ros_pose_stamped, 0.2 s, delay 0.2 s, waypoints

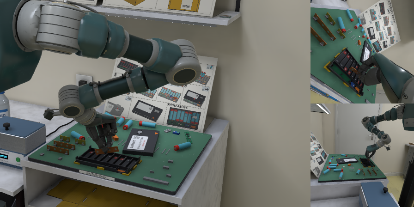R 327 -141 69, 8 -36 -93, 99 9 5, 0, tips 15 40 124, 23 51 125, 7 50 125, -10 42 56, -22 42 51. Base. Camera -780 -726 677, 88 34 -34, 37 -93 4
pose: {position: {x: 0.3267, y: -0.1407, z: 0.0694}, orientation: {x: 0.666, y: 0.722, z: -0.107, w: 0.152}}
gripper: {position: 0.0000}
thumb: {thumb_x: 0.0151, thumb_y: 0.0396, thumb_z: 0.1237}
index: {index_x: 0.0228, index_y: 0.0513, index_z: 0.1246}
middle: {middle_x: 0.0067, middle_y: 0.0503, middle_z: 0.1249}
ring: {ring_x: -0.0101, ring_y: 0.0421, ring_z: 0.0562}
little: {little_x: -0.0220, little_y: 0.0420, little_z: 0.0509}
base: {forward: 0.0000, left: 0.0000, turn_left: 0.000}

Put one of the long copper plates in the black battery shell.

pose: {position: {x: 0.3234, y: -0.1377, z: 0.0534}, orientation: {x: 0.644, y: 0.743, z: -0.104, w: 0.150}}
gripper: {position: 0.0002}
thumb: {thumb_x: 0.0163, thumb_y: 0.0526, thumb_z: 0.1182}
index: {index_x: 0.0214, index_y: 0.0451, index_z: 0.1219}
middle: {middle_x: 0.0055, middle_y: 0.0435, middle_z: 0.1210}
ring: {ring_x: -0.0102, ring_y: 0.0423, ring_z: 0.0560}
little: {little_x: -0.0214, little_y: 0.0416, little_z: 0.0511}
base: {forward: -0.0001, left: -0.0004, turn_left: 0.000}
